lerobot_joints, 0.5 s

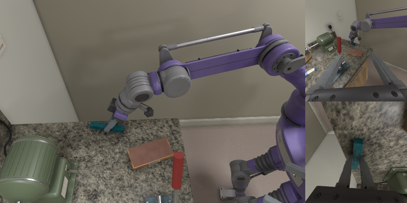R joints -16 48 87 -15 56 27, 734 -4 20, 48 -5 -88, 11 99 1, 18. L joints 54 -15 94 75 96 80, 342 286 276, 67 -65 -36, -71 -71 -5, 80. Torso joints 279. Camera 580 442 666, 0 -66 -75, -100 -3 2
{"right_j1.pos": -15.8, "right_j2.pos": 48.2, "right_j3.pos": 87.4, "right_j4.pos": -14.5, "right_j5.pos": 55.7, "right_j6.pos": 26.8, "right_grip.pos": 23, "left_j1.pos": 53.7, "left_j2.pos": -15.0, "left_j3.pos": 93.6, "left_j4.pos": 74.7, "left_j5.pos": 95.5, "left_j6.pos": 79.8, "left_grip.pos": 100, "t1.pos": 278.8}

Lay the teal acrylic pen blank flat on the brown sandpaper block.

{"right_j1.pos": -17.6, "right_j2.pos": 38.7, "right_j3.pos": 87.0, "right_j4.pos": -11.6, "right_j5.pos": 54.7, "right_j6.pos": 18.8, "right_grip.pos": 0, "left_j1.pos": 53.7, "left_j2.pos": -15.0, "left_j3.pos": 93.6, "left_j4.pos": 74.7, "left_j5.pos": 95.6, "left_j6.pos": 79.8, "left_grip.pos": 100, "t1.pos": 278.9}
